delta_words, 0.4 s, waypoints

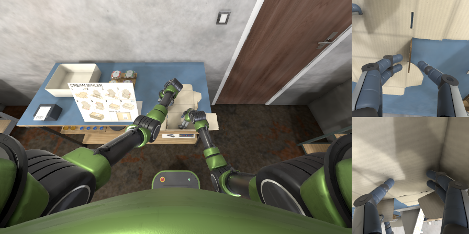R 44 874 429, -43 90 2, -17 -6 -98, 68, tips 0 -43 146, 12 41 147, -12 42 147. L -70 825 559, 3 99 11, -100 2 2, 31, tips 0 24 145, 12 -24 146, -12 -24 146. Base. Head 0 62. Camera 1696, 0 88 47, 100 0 0

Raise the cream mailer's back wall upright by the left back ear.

R left 1 down 14 near 2 tipnear 1 open 15t500488500i500503500 L right 1 down 11 away 1 tipaway 0 open 3t500502500i500500500m500499501 B500500500
